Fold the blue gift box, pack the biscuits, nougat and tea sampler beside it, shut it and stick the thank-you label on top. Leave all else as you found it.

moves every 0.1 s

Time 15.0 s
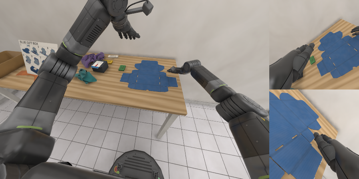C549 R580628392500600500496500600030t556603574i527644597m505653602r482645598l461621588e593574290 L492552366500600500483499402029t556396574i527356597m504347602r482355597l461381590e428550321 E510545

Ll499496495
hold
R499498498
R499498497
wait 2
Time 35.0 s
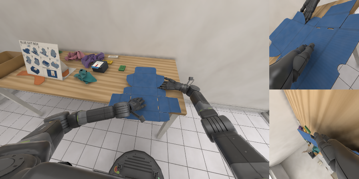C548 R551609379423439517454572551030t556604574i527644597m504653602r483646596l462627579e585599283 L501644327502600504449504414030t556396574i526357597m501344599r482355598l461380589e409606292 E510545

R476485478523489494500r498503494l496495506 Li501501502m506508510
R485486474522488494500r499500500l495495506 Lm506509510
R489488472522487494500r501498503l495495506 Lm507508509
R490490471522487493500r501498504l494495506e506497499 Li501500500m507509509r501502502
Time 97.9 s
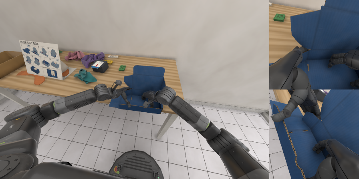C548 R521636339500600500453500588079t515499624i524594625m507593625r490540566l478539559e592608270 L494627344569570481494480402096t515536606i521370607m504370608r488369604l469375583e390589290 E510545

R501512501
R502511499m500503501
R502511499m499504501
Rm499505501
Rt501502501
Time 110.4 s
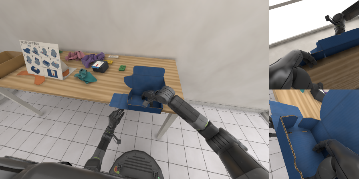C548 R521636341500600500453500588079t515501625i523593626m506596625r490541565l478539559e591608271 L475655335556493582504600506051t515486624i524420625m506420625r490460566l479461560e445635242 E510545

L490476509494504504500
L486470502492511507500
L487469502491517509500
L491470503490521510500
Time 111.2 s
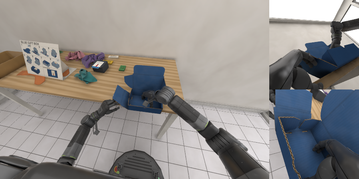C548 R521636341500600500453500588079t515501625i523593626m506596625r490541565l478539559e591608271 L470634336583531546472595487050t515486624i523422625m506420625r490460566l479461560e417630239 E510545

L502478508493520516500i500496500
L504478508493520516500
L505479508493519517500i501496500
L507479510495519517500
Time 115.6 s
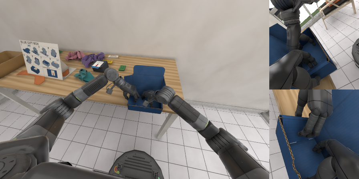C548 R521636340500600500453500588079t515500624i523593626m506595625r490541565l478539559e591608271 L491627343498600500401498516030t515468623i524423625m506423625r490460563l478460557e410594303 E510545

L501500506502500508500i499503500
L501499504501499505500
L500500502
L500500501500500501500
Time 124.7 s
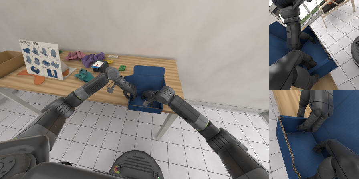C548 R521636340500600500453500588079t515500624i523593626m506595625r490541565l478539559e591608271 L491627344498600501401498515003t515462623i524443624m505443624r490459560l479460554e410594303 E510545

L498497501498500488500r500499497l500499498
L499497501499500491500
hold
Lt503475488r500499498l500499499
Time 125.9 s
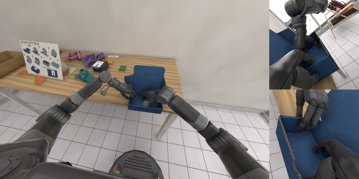C548 R521636341500600500453500588079t515500624i523593626m506595625r490541565l478539559e591608271 L490628345522598498404522515004t515460622i524442625m506441624r490457555l478458551e406599298 E510545

L501516500t500492498m499507497
L500516500t500492498i499507498
L500516500t502490497i499506498m500505498
Li499505498
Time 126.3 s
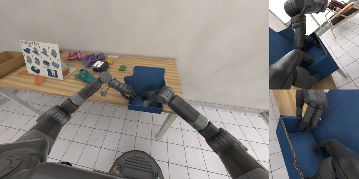C548 R521636341500600500453500588079t515501625i523594626m506596625r490541565l478539559e591608272 L491629345522597499404522516004t515461623i524442625m506442624r490457555l478458551e406600298 E510545

Lt501491497
Lt501491497
hold
hold
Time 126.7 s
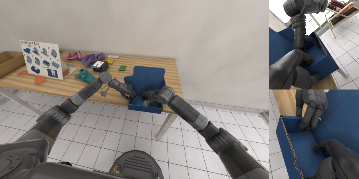C548 R521636341500600500453500588079t515501625i523594626m506596625r490541565l478539559e591608272 L491629345522597499404522516004t515461622i523442625m506442624r490457555l478458551e406600298 E510545

hold
R503515497 L500509499t501496499i500503499m500502499
R503513497 L501504498t500500501i500501500m500501500
L502498497t500501500i500499500m500499500
L502493497t500501500i500498500m500499500
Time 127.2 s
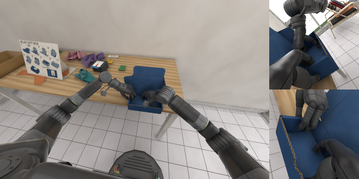C548 R521635340500600500453500588079t515500625i523593626m506595625r490541565l478539559e591608271 L490628344521598498403521515007t515464623i524441625m506441624r490457555l478458551e406599297 E510545

Lt501501499i500497500m500498500
L501495499t501501499i500497500m500497500
L501488499500499502500t500509500i500492500m500491500r500502504l501502503
L502477499500498504500t500512501i500492501m500492501r500501503l500501503
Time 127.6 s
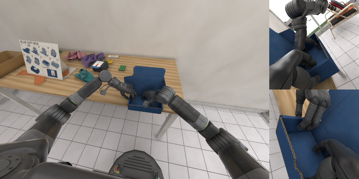C548 R521636340500600500453500588079t515500625i523593626m506595625r490541565l478539559e591608271 L491625343520598497403520515016t515467623i524436625m506436624r490458556l478458551e406598298 E510545

L502471499501498505500m500494501r500502506l500501503
L499472499500498504500t500504501l501503504
L482479503500496498500t500506501i500494500m500493500l501502504
L463486509499494491500t500511501i500488500m500488500r500500502l501501503
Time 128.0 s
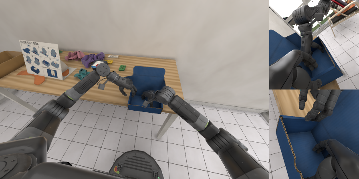C548 R520636340500600500453500588079t515500625i523593626m506595625r490541565l478539559e591608271 L488614343517599499402517511034t515478624i524429626m506429625r490460562l479461556e403594300 E510545

L451491511499494487500t500513500i500487500m500487500r500500502
L450491513499494485500r500500502l500500502
L456492517499494485500r500500502e477498478
L466494524499494486500r500500502
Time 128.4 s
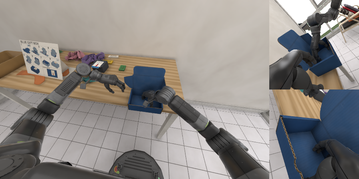C548 R521636340500600500453500588079t515500625i523593626m506595625r490541565l478539559e592608271 L469610349537593500407537502059t515490624i524416626m506416625r490460565l479461559e392593289 E510545

L484497534500495489500
L502500543500497492500
L514502548500498494500
L519503546500498494500
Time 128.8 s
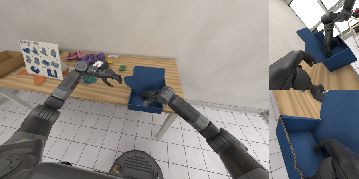C548 R521635340500600500453500588079t515500625i523593626m506595625r490541565l478539559e592608271 L467609365549587502413549497059t515491624i524416626m506416625r490460566l478461559e400594296 E510545

L529502531
L536501514501499498500
L522499492501498499500
L501498474500496500500e476508477
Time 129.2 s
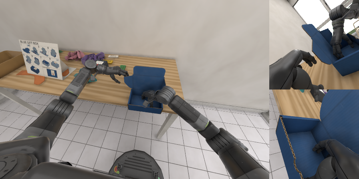C549 R521635340500600500453500588079t515500625i523593626m506595624r490541565l478539559e591608270 L478610372553585503416553496059t515491624i524416626m506416625r490460566l478461559e409596301 E510545

R503513496 L490497464500492501500
L496496461500489500500
L506495462500488500500
L515494464500487500500
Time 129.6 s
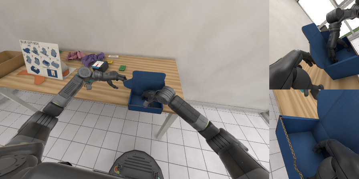C548 R521636340500600500453500588079t515500624i523593626m506595624r490541565l478539559e592608271 L476609358551585511417553484059t515491624i523417626m506416625r490460566l478461559e394598287 E510545

L523495469500487500500i501498499
L528497475500486500500
L530498482500484499500i502495500
L529499487500482499500i502494500
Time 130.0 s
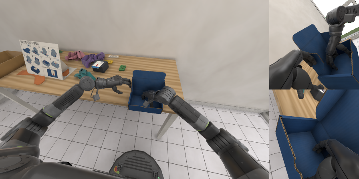C548 R521636340500600500453500588079t515500624i523593626m506595625r490541565l478539559e592608271 L485608348548585521422553466058t515491624i523418625m506416625r490460566l478461559e388598280 E510545

L528500493500481500500
L529500498500481500500i501497500
L527500503500480500500i500501500m501498500
L522500506500480500500m501497500
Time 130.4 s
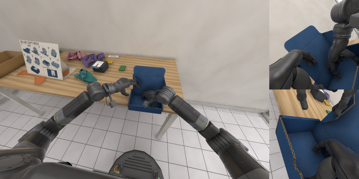C548 R521636340500600500453500588079t515500624i523593626m506595625r490541565l478539559e592608271 L496607346541585533434553447060t515491624i525413625m506417625r490460566l478461559e398608280 E510545

L514500506500486500500i499502500
L504500503
L489500493m500497500
L475500485500500501500
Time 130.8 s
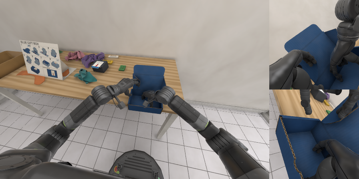C548 R521636340500600500453500588079t515500625i523593626m506595625r490541565l478539559e591608271 L496607346537584538441554439060t515491624i524415625m507416625r490460566l478461559e404614277 E510545

L466501488
L462501497m499500500
L461501503m500501500
L464500505
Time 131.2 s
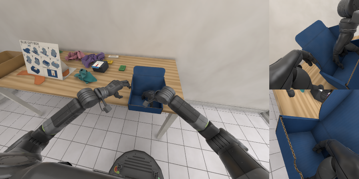C548 R521636340500600500453500588079t515500624i523593626m506595625r490541565l478539559e592608271 L481607343537584539441554439060t515491624i524416625m506414625r490460566l478461559e388605269 E510545

L477500504m500501500
L492500502
hold
hold
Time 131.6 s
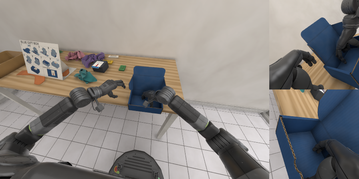C548 R521636340500600500453500588079t515500624i523594626m506595625r490541565l478539559e592608271 L475607343537585538441553439060t515491624i524416625m506415625r490460566l478461559e382600266 E510545

hold
hold
hold
L502499500
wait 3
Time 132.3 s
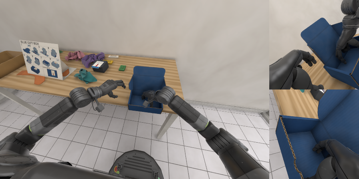C548 R521636340500600500453500588079t515500624i523594626m506595625r490541565l478539559e592608271 L475607343537585538441553439060t515491624i524416625m506415625r490460566l478461559e383600266 E510545

R503505495i500501500m500500501 L485496508496500504500t500506500i500495500m500495500
R503498493500501500500t500499500 L468492516492500508500t500511500i500489500m500489500
R502491494500504501500r500499501 L459488520491500510500t500511500i500489500
R500485495500507501500t500501500i500498500m500497500 L460488518490500509500i500494500m500494500e485463509
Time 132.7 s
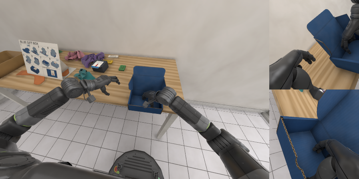C549 R521634338500600500456500590080t515500625i523594626m506596625r490540566l478539559e592608269 L462604348528591529436540435082t515502624i524404625m506405625r490460566l478461559e376588269 E510545

R500481496499508500500t500504500i500499500m500498500 L460488517490500509500e491472508
R500482496499509500500t501514501i500494501m500494500r500500498l501500498 L462489516490499509500
R501483497499509500500t500503500i500496500m500495500r499500500l501500501 L469491513492494507500
R501483497499509500500t500502500i500499500m500498500l500500501 L478493509494487504500
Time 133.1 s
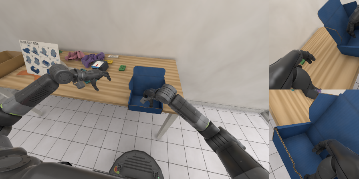C548 R521627336500600498468501595067t515507625i523589626m506590625r490540565l479539559e590607272 L448601355517597518437525427084t515503624i524404625m506404625r490460566l478461559e373578272 E510545

R500482497499509500500t500510499i500495500m500494500r500501499l500500499 L483494507495483502500
R500482496500509499500t500501499i500498499m500495500r500500501l500500501 L485494507496482502500
R500483496500508499500t500500499i500498500m500495500r500500501 L485495507496481502500
R500484496499508500500t500499500i500496500m500495500l500500501 L485495506495481502500
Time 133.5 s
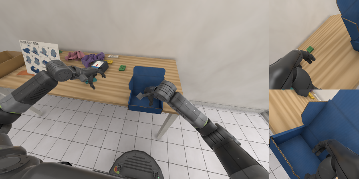C548 R521620335500600498480502598061t515510624i523587626m506585625r490540566l479539560e587606275 L440599358510598515458518411084t515503624i524404625m506404625r490460566l478461559e374577273 E510545

R500485496499509500500t500502500 L484495507495481502500
R500486494499509500500t500505500m500495500 L484495507496482503500
R499488492499508500500i500496500 L484495506496482503500
R499489491499509500500t500505500i500498500r500500499 L484494506495482502500
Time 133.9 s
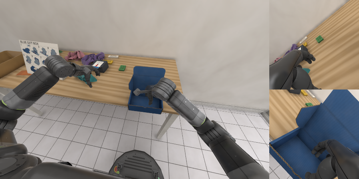C548 R521615333499600497493503600050t515515624i523581626m506579625r490540566l478539560e584605278 L433597360504599510482511402084t515503624i524404625m506404625r490460566l478461559e375578277 E510545

R497492489499509500500t501514498i500493499m500493498r500500497l501500498 L485495507495482502500
R497493487499509500500t500503500i500496500m500495500r501500500l501500500 L486495507496483502500
R496496486499508499500t499501501i500495500m500496501r500500501 L491497504497489502500
R496498485499508499500t499501500m500499500r500500501e495497506
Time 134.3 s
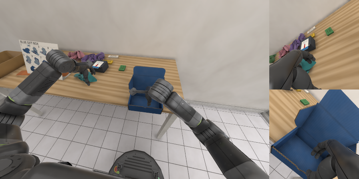C548 R519612328499600496505504600039t515520624i523575626m506574626r490540566l479539559e580606279 L428596363500600505501505400084t515503624i524404625m506404625r490460566l478461559e378579282 E510545

R496501486499508500500t501514498i500493499m500494499r500501498l500500498e501492508
R498505488499509500500t500502500i500496500m500497500r500501500l500500501e504492506 L501498498
R498521490t500502500i500497500m500497500r499500500l500500501e505502496
R499535492500503500500t499495501m500500501r500499501e506512486
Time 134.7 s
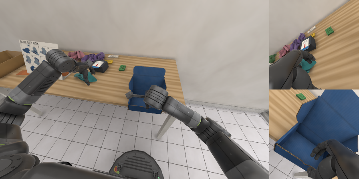C549 R517618323499600495515505599029t515526624i523570625m506570625r490541566l479539560e581604281 L428596363500600505501505400084t515503624i524404625m506404625r490460566l478461559e379578282 E510545

R500537496
R500527499
R501514501
hold
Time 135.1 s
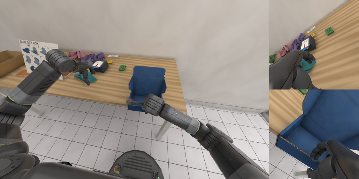C549 R517628323499600495516505599031t515524624i523570625m506570626r490540566l479539560e583608275 L428596362500600505501505400084t515503624i524404625m506404625r490460566l478461559e378578282 E510545

hold
Rt500503500i500498500m500496500
Rt500505500i500495500m500494500
Rm500494499
Rt500504500i500495500m500494499
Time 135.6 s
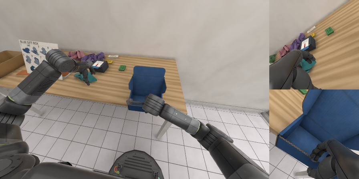C549 R517628323499600495516505599022t515528624i523566625m506565625r490540566l479539560e583608275 L428596362500600505501505400084t515503624i524404625m506404625r490460566l478461559e378578282 E510545

Rt500504500i500495500m500495500
Rt500504500i500495500m500496500
Rt500504500i500495500m500495500
Rt500504500i500495500m500495500
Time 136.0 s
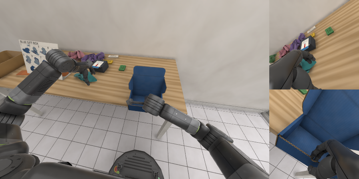C549 R517628323499600495516505599012t515533624i523560625m506559625r490540566l479539560e583608275 L428596362500600505501505400084t515503624i524404625m506404625r490460566l478461559e378578282 E510545

Rt500504500i500495500m500495500
Rt500504500i500495500m500495500
Rt500504500i500495500m500495500
Rt500504500i500495500
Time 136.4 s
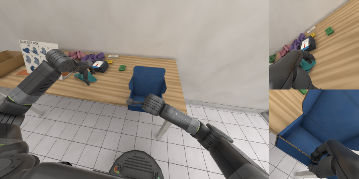C549 R517628323499600495516505599002t515537624i523554626m506553626r490540566l479539560e583608275 L428596362500600505501505400084t515503624i524404625m506404625r490460566l478461559e378578282 E510545

Rt500504499i500497499m500498499
Rt501515495i498494497m500493496r500501498l500500498
Rt503525489i497489495m499489493r500500497
Rt503527487i497488494m499487492r500500497l501500497
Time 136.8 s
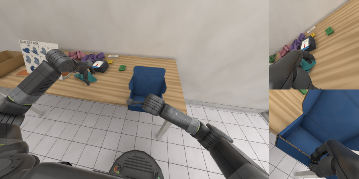C549 R517628323499600495515505599000t515539624i523552625m507552625r490540564l479539558e583608275 L428596362500600505501505400084t515503624i524404625m506404625r490460566l478461559e378578282 E510545

R500499500500499500500t503527487i497486494m498486492r500500497
R497499507500497500500r500500497l501501497
R493499515500494500500i497487494m502487493r500500497
R491498519500493500500r500500497l500500498
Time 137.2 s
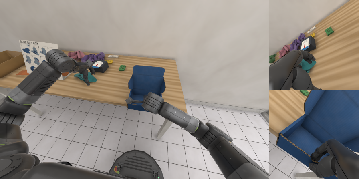C549 R516628326499600495511505599000t516539624i523552625m507551625r490540560l479540555e582607277 L428596363500600505501505400084t515503624i524404625m506404625r490460566l478461559e378578282 E510545

R491498520500492500500r500501497l500500498
R491498520500492500500
R491499519500492501500r499501498l500501498
R491499519501492501500
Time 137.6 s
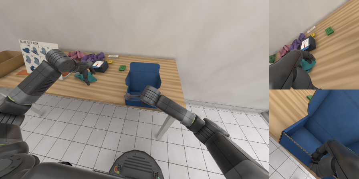C549 R512627335500600494500506600000t515539624i522552625m506550625r490541557l479540553e579605280 L428596362500600505501505400084t515503624i524404625m506404625r490460566l478461559e378578282 E510545

R491499520501492500500
R491498520500492500500r500501499l500501499
R491499520500492500500 L501499499
R491498520501493500500
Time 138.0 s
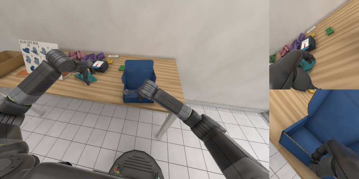C549 R508627343501600494488506599000t515539624i522552625m506550625r490542556l478542551e576602284 L428596362500600505501505400084t515503624i524404625m506404625r490460566l478461559e378578282 E510545

R491499518501493501500
R495498512
R499499504500498500500
hold
